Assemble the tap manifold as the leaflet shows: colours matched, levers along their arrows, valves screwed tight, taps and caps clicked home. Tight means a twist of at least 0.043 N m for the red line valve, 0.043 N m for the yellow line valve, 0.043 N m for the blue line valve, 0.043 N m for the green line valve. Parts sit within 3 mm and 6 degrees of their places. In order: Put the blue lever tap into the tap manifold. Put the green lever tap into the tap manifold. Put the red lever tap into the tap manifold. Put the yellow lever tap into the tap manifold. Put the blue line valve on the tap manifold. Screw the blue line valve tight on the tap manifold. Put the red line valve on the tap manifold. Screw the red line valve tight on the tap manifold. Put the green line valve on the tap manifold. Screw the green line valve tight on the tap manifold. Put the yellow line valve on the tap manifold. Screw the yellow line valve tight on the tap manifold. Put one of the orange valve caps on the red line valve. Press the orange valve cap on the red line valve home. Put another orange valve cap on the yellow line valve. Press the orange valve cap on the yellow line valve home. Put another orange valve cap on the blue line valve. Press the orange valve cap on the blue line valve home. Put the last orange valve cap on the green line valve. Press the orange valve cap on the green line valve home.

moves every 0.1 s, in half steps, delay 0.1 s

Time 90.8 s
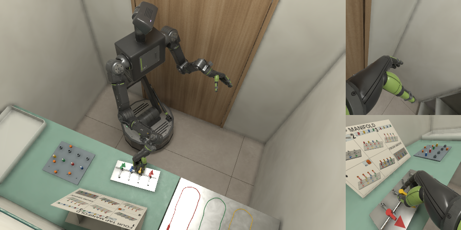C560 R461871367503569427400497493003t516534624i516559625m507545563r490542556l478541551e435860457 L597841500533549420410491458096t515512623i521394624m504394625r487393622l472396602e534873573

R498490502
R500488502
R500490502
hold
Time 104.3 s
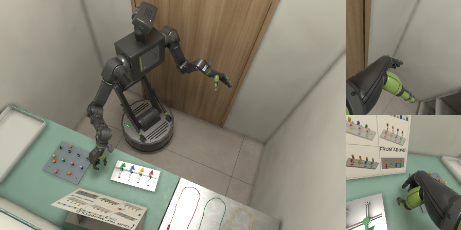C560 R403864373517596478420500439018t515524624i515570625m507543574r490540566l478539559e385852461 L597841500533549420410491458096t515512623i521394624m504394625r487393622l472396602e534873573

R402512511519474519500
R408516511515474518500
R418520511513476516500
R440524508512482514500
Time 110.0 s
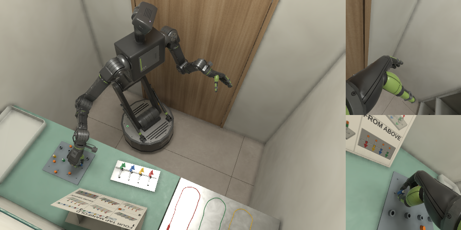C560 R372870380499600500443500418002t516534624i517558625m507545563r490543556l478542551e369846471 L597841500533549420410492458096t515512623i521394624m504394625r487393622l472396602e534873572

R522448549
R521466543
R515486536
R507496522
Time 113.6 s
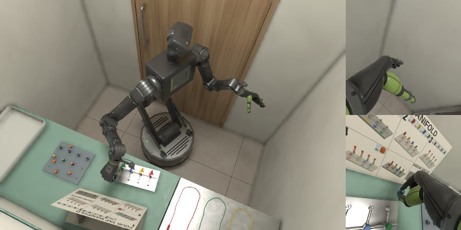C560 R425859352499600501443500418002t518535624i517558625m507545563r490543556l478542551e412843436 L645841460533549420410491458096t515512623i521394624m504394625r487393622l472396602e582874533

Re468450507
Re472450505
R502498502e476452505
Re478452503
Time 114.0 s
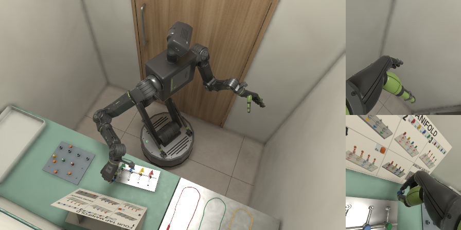C560 R425859353499600501443500418002t518535624i517558625m507545563r490543556l478542551e405832437 L645841460533549419410492458096t515512623i521394624m504394625r487393622l472396602e582873533

Re480450501
Rt500516495e484456501
hold
hold
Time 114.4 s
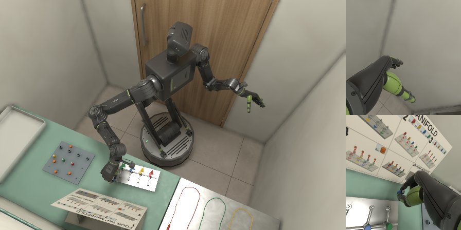C560 R425859352499600501443500418002t518535624i517558625m507545563r490543556l478542551e400822438 L645841460533549420410492458096t515512623i521394624m504394625r487393622l472396602e582873533

hold
R516490507500488502500
R532484513500478502500e504520506
R545496519498472502500e510540510
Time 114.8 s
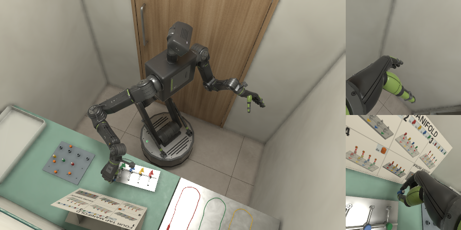C560 R427858353499600501445500416002t517535624i517558625m507545563r490543556l478542551e400821438 L645841460533549420410492458096t515512623i521394624m504394625r487393622l472396602e582873533

R553514522498468502500e510538512
R555526520498466502500e502518514
R551530518498466502500e499512516
R538532515500472500500e503522516
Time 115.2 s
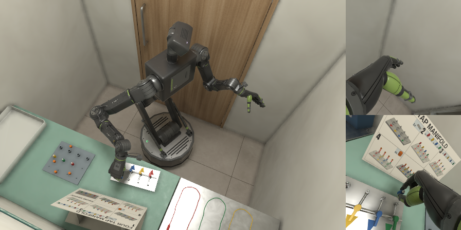C560 R436860356497600499463498407002t517535624i517558625m507545563r490543556l478542551e401827441 L645841460533549420410491458096t515512623i521394624m504394625r487393622l472396602e582873533

R526530511500478500500e507530516
R514520506498486500500e506522512
Re502510506
hold
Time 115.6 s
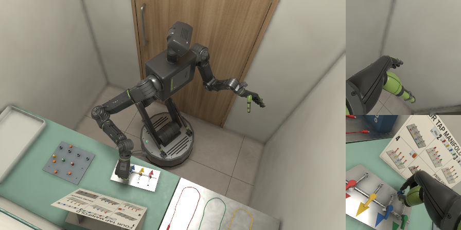C560 R443867359497600499482498402002t517535624i517558625m507545563r490543556l478542551e402832444 L645841460533549420410492458096t515512623i521394624m504394625r487393622l472396602e582873533

hold
R502498502
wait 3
R500500502
R500504500
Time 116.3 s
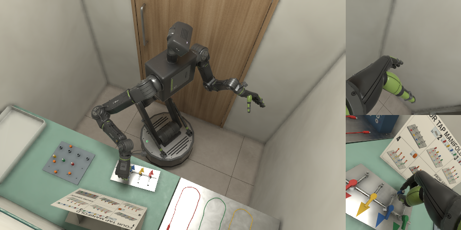C560 R443868359497600498483497402002t517535624i517558625m507545563r490543556l478542551e402832444 L645841460533549420410492458096t515512623i521394624m504394625r487393622l472396602e582874533

R502510500
R502514502
R500514502
R500510502
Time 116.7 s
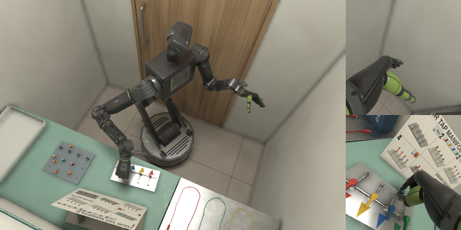C560 R443870358497600498483497402002t517535624i517558625m507545563r490543556l478542551e402833444 L645841460533549420410492458096t515512623i521394624m504394625r487393622l472396602e582874533

hold
hold
R500498502
hold
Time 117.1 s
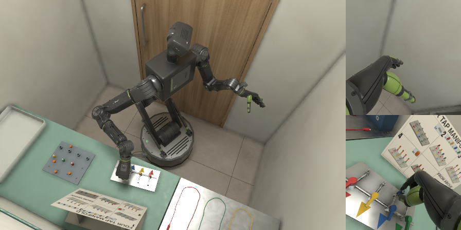C560 R443872358497600498482497402002t516535624i517558625m507545563r490543556l478542551e403833444 L645841460533549420410492458096t515512623i521394624m504394625r487393622l472396602e582874533

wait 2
R500498502
R500500502500504500500
R500500502500532500500
R500500502500562502500
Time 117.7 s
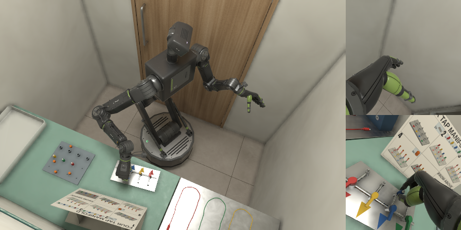C560 R443872359497600498481497402002t516535624i517558625m507545563r490543556l478542551e403834445 L645841460533549420410492458096t515512623i521394624m504394625r487393622l472396602e582874533

R500500502500574502500e524492437
R500500502500576500500
R500500502500574500500
R500500502500566502500e528484439
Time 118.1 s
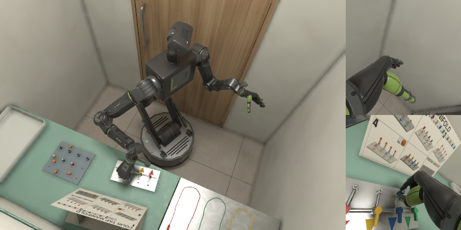C560 R443872359496600499442497419002t516535624i517558625m507545563r490543556l478542551e407833433 L645840460533549420410492458096t515512623i521394624m504394625r487393622l472396602e582873533

R500498502500544502500
R498498502500520500500e507482478
hold
R500500502500502500500e496482494
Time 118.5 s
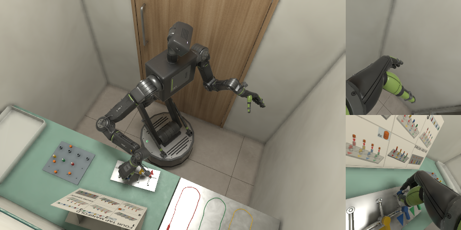C560 R443872359495600501414496449002t516534624i517557625m507545563r490543556l478542551e412830424 L645841460533549420410491458096t515512623i521394624m504394625r487393622l472396602e582873533

Re498486494
hold
hold
hold
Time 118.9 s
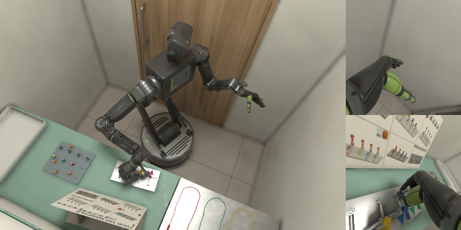C560 R443872359495600501413496450002t516534624i517557625m507545563r490543556l478542551e411827423 L645841460533549420410491458096t515512623i521394624m504394625r487393622l472396602e582873533

hold
Re494480496
Re488458492
Re490450488
Re492452490
